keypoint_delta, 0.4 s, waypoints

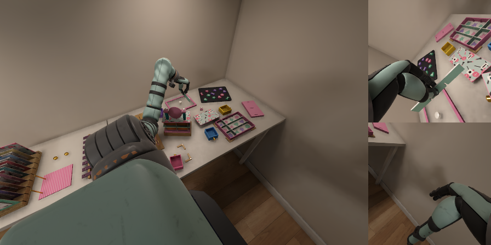R 421 400 -28, 0 100 0, 82 0 57, 81, tips 13 -10 103, 18 89 104, 3 90 105. L -21 433 609, -2 100 4, -87 0 -49, 0, tips 12 -33 104, 17 -43 105, 3 -44 105. Base. Head 55 47. Camera 637, -4 76 65, 100 5 0

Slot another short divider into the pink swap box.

R500500499500500501500500501t500500500 L641500450506501510506499510t502488496i499509496m500504498 B500500500
